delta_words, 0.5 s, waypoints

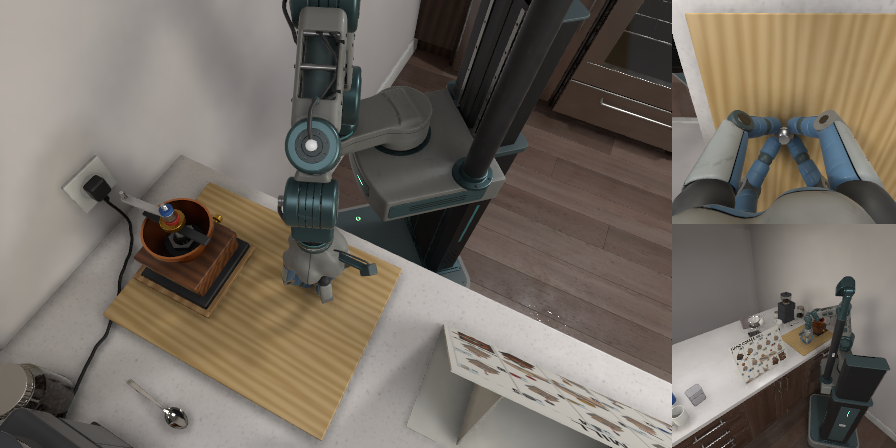R -30 758 321, 0 100 0, -95 0 -31, 20, tips 0 -19 157, 19 0 157, 0 20 158, -20 0 157. Base. Camera 1699, 0 87 50, 100 -1 0

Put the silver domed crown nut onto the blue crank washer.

R left 10 up 46 away 2 ccw 6 close 15t500516492i478500487m500475485r523500487 B500500500
